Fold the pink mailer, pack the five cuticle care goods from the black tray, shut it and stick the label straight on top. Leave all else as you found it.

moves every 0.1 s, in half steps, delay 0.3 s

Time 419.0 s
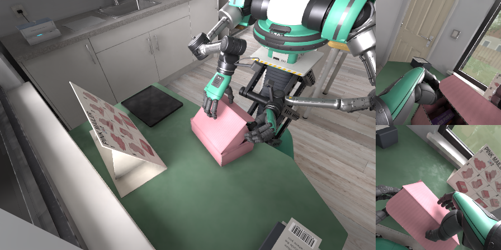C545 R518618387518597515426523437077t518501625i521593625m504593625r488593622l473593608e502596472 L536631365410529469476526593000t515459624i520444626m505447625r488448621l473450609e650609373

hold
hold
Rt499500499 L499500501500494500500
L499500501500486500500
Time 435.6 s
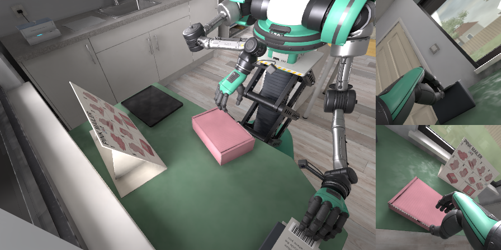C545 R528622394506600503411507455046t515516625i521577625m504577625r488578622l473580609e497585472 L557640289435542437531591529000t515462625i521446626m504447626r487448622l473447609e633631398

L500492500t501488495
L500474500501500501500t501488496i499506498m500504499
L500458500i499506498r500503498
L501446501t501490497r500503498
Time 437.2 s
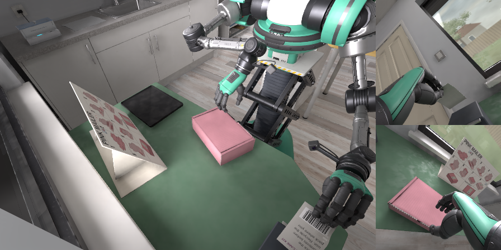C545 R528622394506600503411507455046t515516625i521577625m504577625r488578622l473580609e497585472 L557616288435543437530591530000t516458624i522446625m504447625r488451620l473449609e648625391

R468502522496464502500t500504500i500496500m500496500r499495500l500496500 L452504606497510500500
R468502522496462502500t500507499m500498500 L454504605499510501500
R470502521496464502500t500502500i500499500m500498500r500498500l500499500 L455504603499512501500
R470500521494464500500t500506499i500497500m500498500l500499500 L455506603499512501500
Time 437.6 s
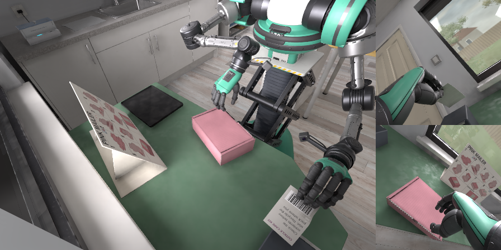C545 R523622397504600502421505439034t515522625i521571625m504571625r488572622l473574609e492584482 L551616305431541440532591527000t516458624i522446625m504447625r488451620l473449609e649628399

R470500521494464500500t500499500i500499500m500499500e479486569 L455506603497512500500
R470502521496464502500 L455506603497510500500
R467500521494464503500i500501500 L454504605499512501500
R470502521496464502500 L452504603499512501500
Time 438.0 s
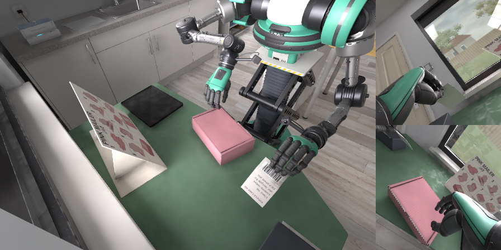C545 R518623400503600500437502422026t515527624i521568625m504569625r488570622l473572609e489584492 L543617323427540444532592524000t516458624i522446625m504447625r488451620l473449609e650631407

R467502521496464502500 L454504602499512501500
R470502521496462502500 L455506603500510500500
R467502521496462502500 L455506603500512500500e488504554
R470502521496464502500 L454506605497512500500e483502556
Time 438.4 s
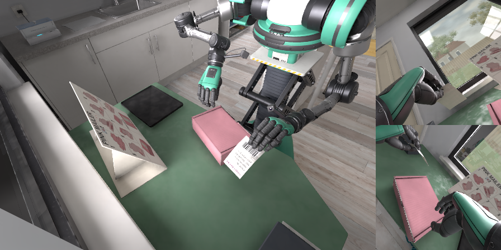C545 R510623405501600498462499408029t515525624i521569625m504569625r488570622l473572609e486581508 L533618347423539450534592519000t516458624i522446625m504447625r488451620l473449609e647634421

R470502521494464500500 L455504603497512500500
R470502521494464500500 L455506603499510501500
R467502521496464502500 L455504603499512501500
R467502521496464502500 L464504582e483494547
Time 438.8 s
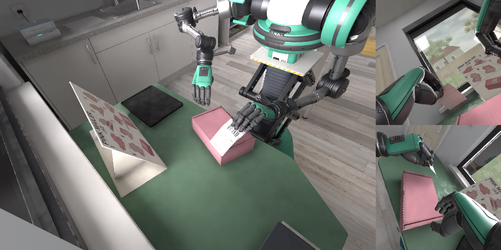C545 R505624409501600495484496401029t515525624i521569625m504569625r488570622l473572609e486579517 L525619366420538454535592516000t516458624i522446625m504447625r488451620l473449609e645635430

R467502521496462502500 L482502543t501492497m501505497e496498516
R475500515496470502500 L496502510500502500500
hold
R499500501500496500500
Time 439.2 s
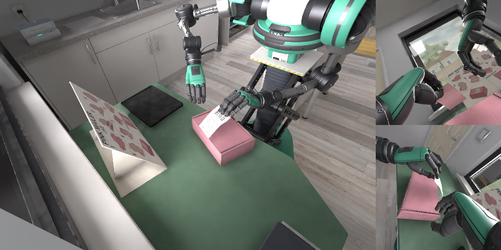C545 R498624413501600492510492401029t515525624i521569625m504569625r488570622l473572609e487577524 L517619385417537459535593513000t516458624i522446625m504447625r488451620l473449609e641634444

hold
hold
hold
hold
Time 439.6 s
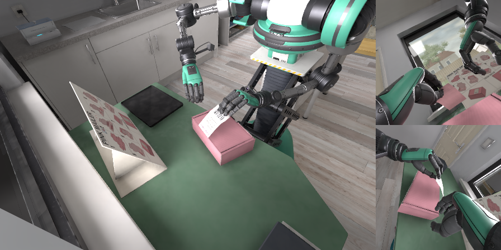C545 R496624414502600491520491402029t515525624i521569625m504569625r488570622l473572609e487577526 L517619385417537459535593513000t516458624i522447625m505447625r488451620l473449609e641634443

Le505502489
hold
Le507502484
hold
L503502500
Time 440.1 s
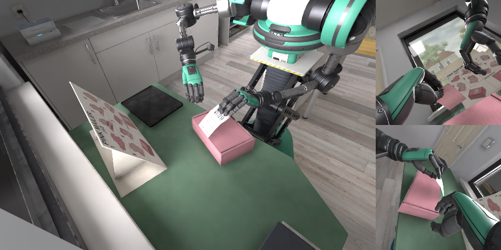C545 R496624414502600491520491402029t515525624i521569625m504569625r488570622l473572609e487577526 L517619385417537459535593513000t516458624i522447625m505447625r488451620l473449609e641634442

L514512505
L523520508
L524522509
L522522509
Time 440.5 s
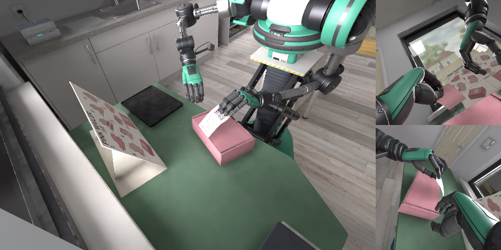C545 R496624414502600491520491402029t515525624i521569625m504569625r488570622l473572609e487577526 L517620385417537459535593513000t516458624i522447625m505447625r488451620l473449609e642634441

L519524509
L516524509e513492515
L513524507
L513524507
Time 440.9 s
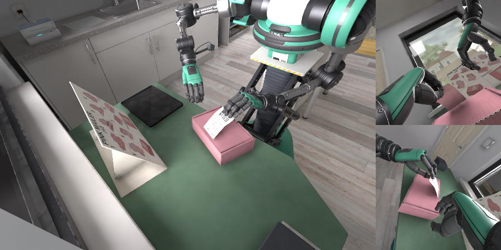C545 R496624414502600491520491402029t515525624i521569625m504569625r488570622l473572609e487577526 L522624387417537459535593513000t516458624i522447625m505447625r488451620l473449609e646633445

L511526505e509496508
L510526507e510496504
L509528505e507498504
L507526504e504498504
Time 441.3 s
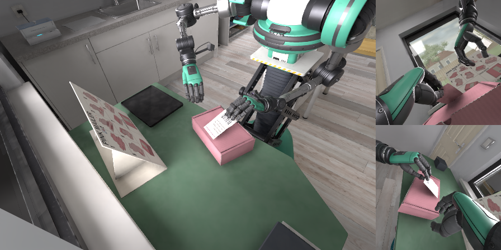C545 R496624414502600491520491402029t515525624i521569625m504569625r488570622l473572609e487577526 L525629388417537459535593513000t516458624i522447625m505447625r488451620l473449609e648631448

L504516501e501500501
hold
Lt502492497i499508497
hold
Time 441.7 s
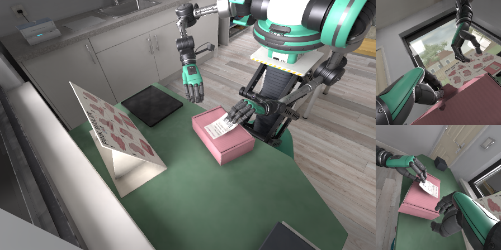C545 R496624414502600491520491402029t515525624i521569625m504569625r488570622l473572609e487577526 L526635389417537459535593513000t516458624i522447625m505447625r488451620l473449609e649631449

R504500490
R517504461503498500500
R532508431504494501500e491508422
R540510417506494503500e493508405
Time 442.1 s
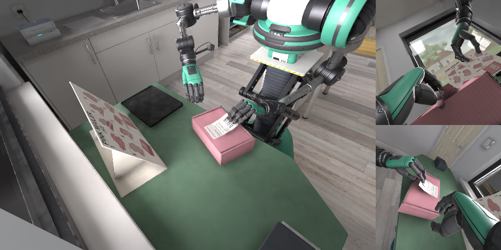C545 R496624414502600491520491402029t515525624i521569625m504569625r488570622l473572609e487577526 L526635389417537459535593513000t516458624i522447625m505447624r488451620l473449609e649631449

R540508414506494503500e498508405
R540510417504494501500e504510405
R538508418503494503500
R538508418503494503500
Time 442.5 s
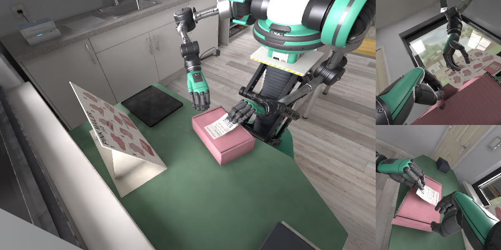C545 R502626401501600495523495403029t515525624i521569625m504569625r488570622l473572609e485578513 L526635389417537459535593513000t516458624i522447625m505447624r488451620l473449609e649630449

R534514425501494501500
R523530455
R508544486500500500500
R499544501
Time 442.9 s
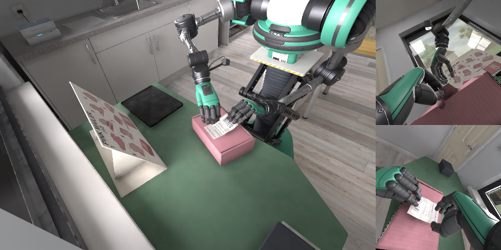C545 R510628384501600498528498404029t515525624i521569625m504569625r488570622l473572609e487580493 L526635389417537459535593513000t516458624i522447625m505447624r488451620l473449609e649631449

R499538501
R500530500
R501524501
R500522503
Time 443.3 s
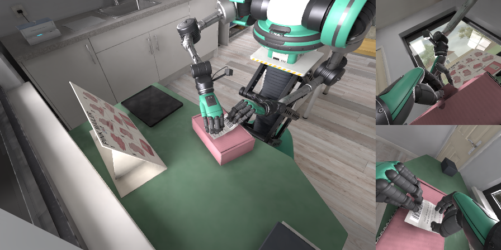C545 R511636380501600499528498404029t515525624i521569625m504569625r488570622l473572609e490584487 L526635389417537459535593513000t516458624i522447625m505447624r488451620l473449609e649631449

R500522503
hold
Rt501500501m500501500
Lt501494498i499504498m500502499
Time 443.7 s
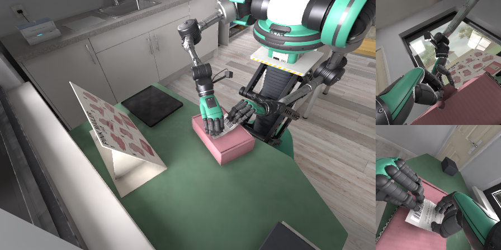C545 R511637380500600498528498404029t515524624i521569625m504569625r488570622l473572609e490585487 L526635389417537459535593513000t516459624i521447625m505448624r488451620l473449609e649631449

L501498499t500499500i500501500m500501500
L500494497t500501500i500499500m500499500r500499500l500499500
Rt501499501 L499492499t500501500i500498500m500498500r500498500l500498500
L499492499t500501500i500497500m500497500r500497500l500497500
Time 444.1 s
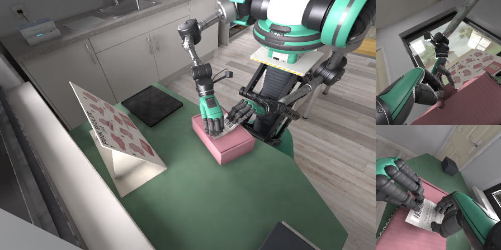C545 R511637380500600499528499404029t515525624i521569625m504569625r488570622l473572609e490585487 L526635390417537459535593513000t516459624i521447625m505447624r488451620l473449609e649631449

L500492500t500501499i500497500m500497500r500497500l500497500
L501492499t499506499i500493500m500493500r500490500l500493500
L504494501t499509499i500491501m500491501r500487501l500490500
L507498501t498508499r500489501l500493500
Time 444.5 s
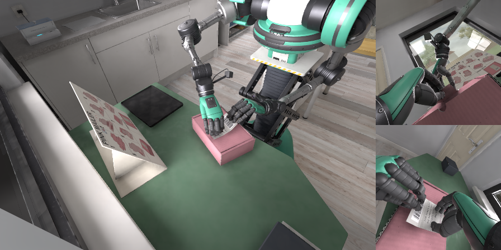C545 R511637380500600499528499404030t515525624i521569625m504569625r488570622l473572609e490585486 L526634389417537459535593513004t517464625i521444625m505445624r488448620l473446609e649631449

L509500503t498505499i500496500m499496500l500492500
Rt500499501 L510500504t497501499m499498500
L513498504t497499499
L513498504t497497499
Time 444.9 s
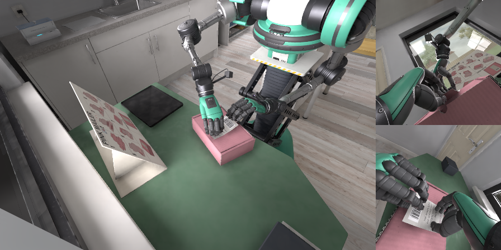C545 R511637380500600499528499404029t516525624i521569625m504570625r488570622l473572609e490585486 L527633390417537459535593512025t516476624i521436626m504436625r488435621l473436609e650630449

Rt498498501 L513500504t497496499
L510500504t498496499
L513500504t498496499
Rt497497501 L514498505
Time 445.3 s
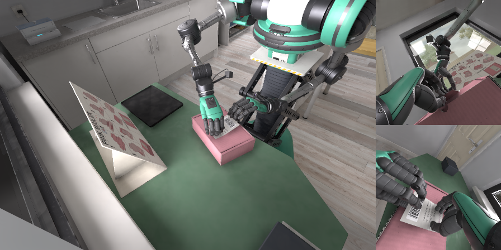C545 R512637380500600499528499404029t517525625i521569625m504569625r488570622l473572609e490585486 L529633391416537459535593512025t515475624i521435625m504435625r488434621l473432609e651630451

L519500506t498496499
Rt496497500 L520500508t498497500
L520500508t500498500
Rt496497500 L513500507t502501501
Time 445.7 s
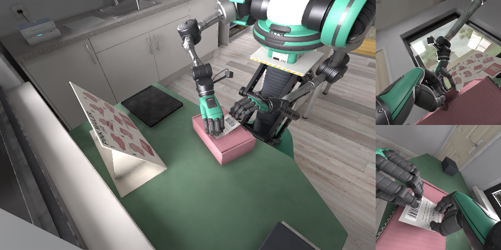C545 R512637380500600499528499404029t517525625i521569625m504570625r488570622l473572609e490585486 L531633392416537459535593512022t514472624i521435625m504435625r488434621l473432609e653629452

L506502503
Rt496497500
hold
Rm500500501
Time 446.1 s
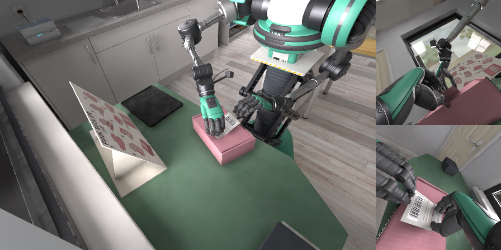C545 R512637380500600499528499404029t516525624i521569625m504569625r488570622l473572609e490585486 L534633393417537459535593513021t514471624i521435625m504435625r488434621l473432609e656627454

Rt495497501
Rt498500500i500499500
Rt499507499i500496500m500499500 L496502496
Rt500511498i499494499m500498500
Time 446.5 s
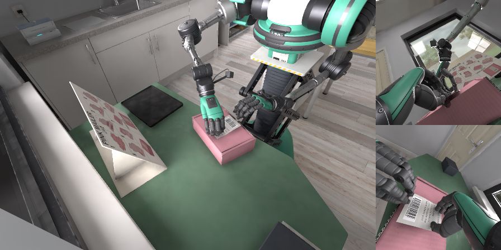C545 R512637380500600498528498404030t516524624i521569625m504569625r488570622l473572609e490585487 L534633393417537459535593513022t515472624i521435625m504435625r488434621l473432609e656627454

Rt500510498i499496499 L496504496
Rt499507499i500500499
Rt499501500i500503500m500499500
Rt499498501m500501501
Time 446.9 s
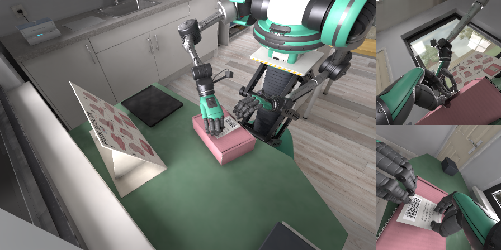C545 R512637380500600498528498404022t516529623i521564624m504568625r488570622l473572609e490585487 L534633393417537459535593513022t515472624i521435625m504435625r488434621l473432609e656627454

Rt499497501i500503501 L513512507504500496500
R500518503 L530526517510498490500
R502518504t499496501 L539542520512496490500
R503516506 L533552517511496491500e521476525
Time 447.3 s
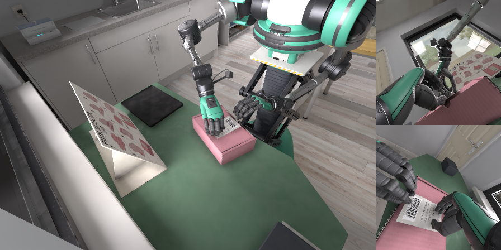C545 R512637380500600498528498404022t516530623i521566624m504568624r488570622l473572609e490585487 L534633393417537459535593513022t515472624i521435625m504435625r488434621l473432609e656627454

R504516507t499496501 L516556509507498493500e509492505
R506514505 L500552500e495506490
R507514507 L487540493e485514486
R507512507 L480524489e481516485
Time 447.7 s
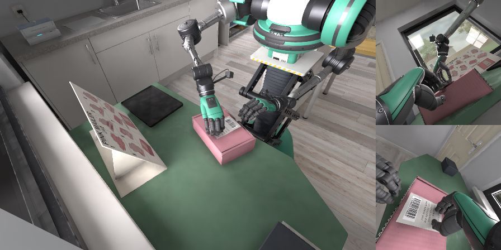C545 R512637380500600497528497404022t516530623i521567625m504568624r488570622l473572609e490585487 L541642397420546461541589520022t515472624i521435625m504435625r488434621l473432609e660622459

R514512511t501495501 L483512492e486512489
R523512516i500501500 Le493506496
R529512519 L499500499
R530512517e497498509
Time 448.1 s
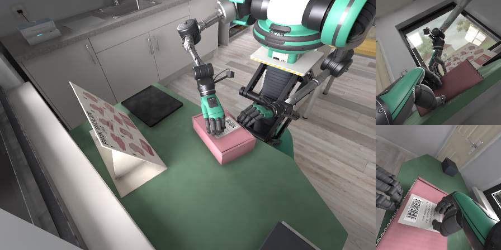C545 R513637381500600497528497404022t513530623i521567625m504568625r488570622l473572609e490585487 L539649396421547461542588521022t515472624i521435625m504435625r488434621l473432609e658624457

R530512517 Li500499501
R530512517
R532510519 Li500498501
R532510519
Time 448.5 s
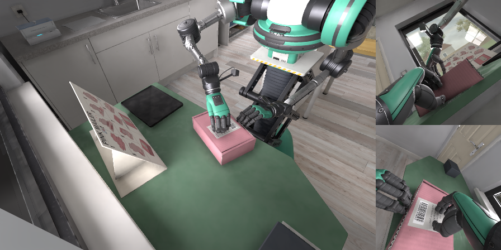C545 R518638383500600498528498404025t512528623i521568625m504568625r488570622l473572609e490585489 L538650396421547461542588521021t515472624i521436625m504435625r488434621l473432609e658625456

R529510519 Li499497500
R529510519
R523510513
Li500497501
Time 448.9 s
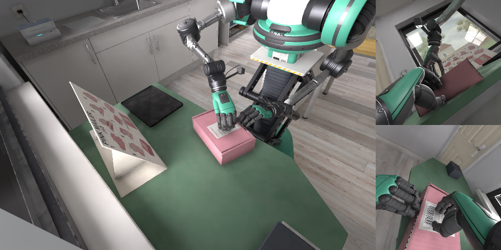C545 R525638387500600498528498404026t513527623i521568625m504568625r488570622l473572609e489585491 L538650396421547461542588521021t515472624i521436625m504435625r488434621l473432609e658625456

R503488506 L517484499501498501500
R499462507 L542464499503496500500
R479444522497502497500t501498500i500501500m500501500 L549446477507490498500i501499500e532472524
R455446545496504496500t500498500 L536438444510486498500i501501500e510488512
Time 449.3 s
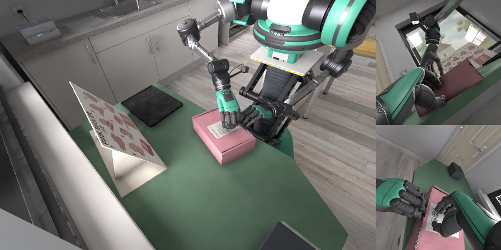C545 R528638388500600498528498404026t513527623i521568625m504568625r488570622l473572609e489586491 L538649396421547461542588521022t515472624i520435625m504435625r488434621l473432609e658625456

R433460566494506492500 L520434420511484500500e494506495
R422472575493508490500 L514434412511482500500e495516473
R420480579494508492500 L516434410511482500500i500501499
R422478577494508492500 L517434412511482500500e516524422
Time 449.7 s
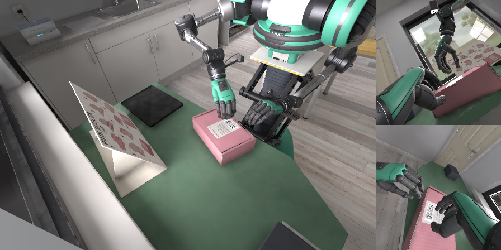C545 R520627396503600495526495404030t515524624i521569625m504569625r488570622l473572609e486581503 L547637386425550458541586530023t515472624i521434626m504435625r488434621l473432609e662622459

R423480579494508492500 L518434410510482498500e528522392
R422480577493508490500 L518434410510480498500e529514376
R419480578493508490500 L511452436508486500500
R420480579494508492500 L505476472504492498500
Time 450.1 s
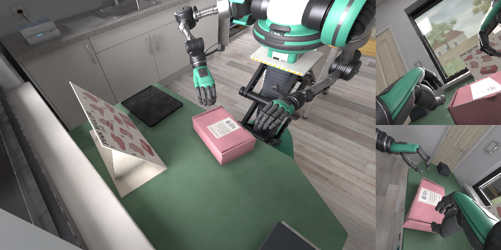C545 R505623412508599490520488403030t515524624i521569625m504569625r488570622l473572609e487577525 L550624367430554453537583542022t515472624i521435625m504435625r488434621l473432609e665626443

R420480579494508492500
R423478579494508492500
R444484557496506493500
R473494526
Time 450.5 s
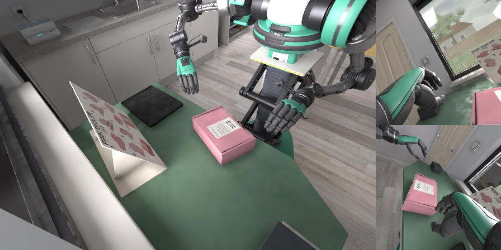C545 R491619426513598484514482403030t515524624i521569625m504569625r488570622l473572609e491574538 L552618359434557451535581547022t515472624i521435625m504435625r488434621l473432609e668627430

L500502497
hold
hold
hold
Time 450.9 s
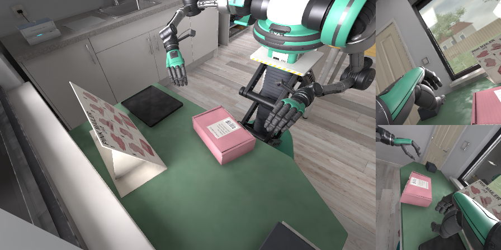C545 R481617436516597481510479403030t515524624i521569625m504569625r488570622l473572609e495570548 L552618359434557451535581547022t515472624i521435625m504435625r488434621l473432609e668627430

hold
R503498500 L503498503
hold
hold
R500500500
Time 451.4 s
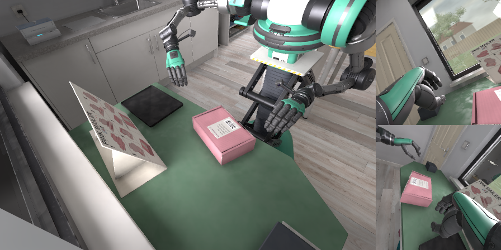C545 R481617436516597481510479403030t515524624i521569625m504569625r488570622l473572609e495570547 L552618359434557451535581547022t515472624i521435625m504435625r488434621l473432609e668627430

hold
hold
hold
hold
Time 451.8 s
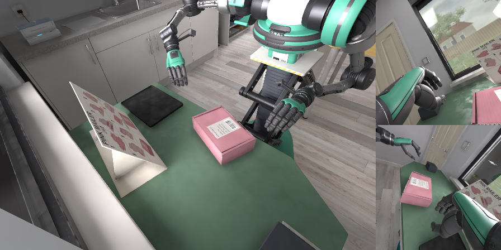C545 R482617435516597481510479403030t515524624i521569625m504569625r488570622l473572609e495570548 L552618359434557451535581547022t515472624i521435625m504435625r488434621l473432609e668626430

hold
hold
hold
hold
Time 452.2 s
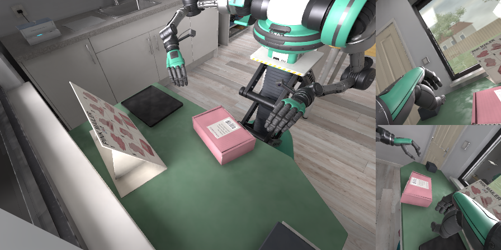C545 R482617435516597481510479403030t515524624i521569625m504569625r488570622l473572609e495570548 L552618359434557451535581547022t515472624i521435625m504435625r488434621l473432609e668626430

done
